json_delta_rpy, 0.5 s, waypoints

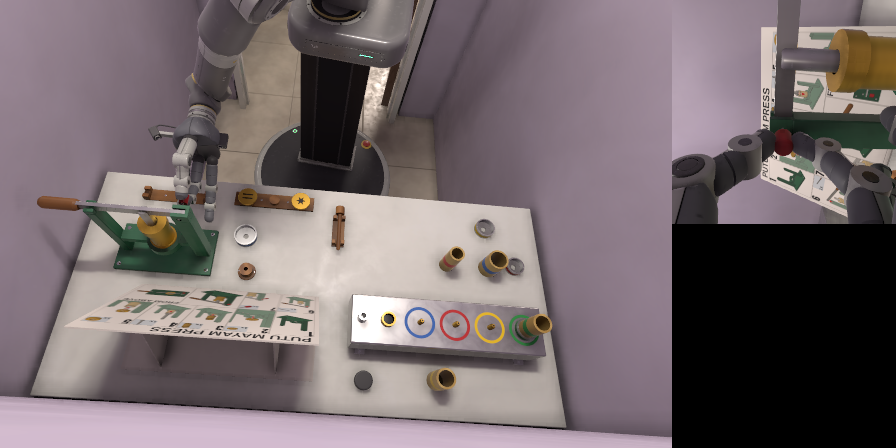R 593 -220 1022, 99 11 -5, -5 -1 -100, 11, tips 0 -19 175, 30 94 176, 0 15 177, -30 97 176. Base. Camera 951 95 1771, -43 0 -90, -17 98 8

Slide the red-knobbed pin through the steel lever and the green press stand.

{"arm": {"position": {"x": 9.9, "y": 1.6, "z": 0.1}, "rotation": {"roll": 0.0, "pitch": 0.1, "yaw": -0.1}, "grip": 0.00, "thumb": {"thumb_x": 0.0, "thumb_y": -1.1, "thumb_z": 0.0}, "middle": {"middle_x": 0.0, "middle_y": 1.1, "middle_z": 0.0}, "ring": {"ring_x": 0.0, "ring_y": 0.6, "ring_z": 0.1}}}
